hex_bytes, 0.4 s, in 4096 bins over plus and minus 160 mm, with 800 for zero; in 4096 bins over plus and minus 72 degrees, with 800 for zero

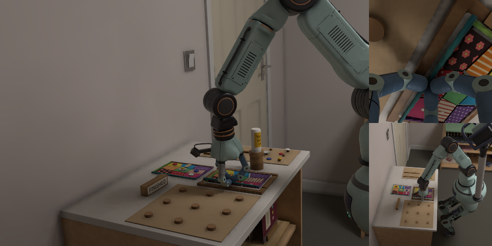R 107 434 1103, 10 98 17, 49 -19 85, 4, tips 0 -13 133, 7 5 133, -7 5 133. Base. Camera 1253, -2 22 98, 100 7 0

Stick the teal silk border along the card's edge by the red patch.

80580E85A80E8067FDFFF800800800800800800800800800800800800
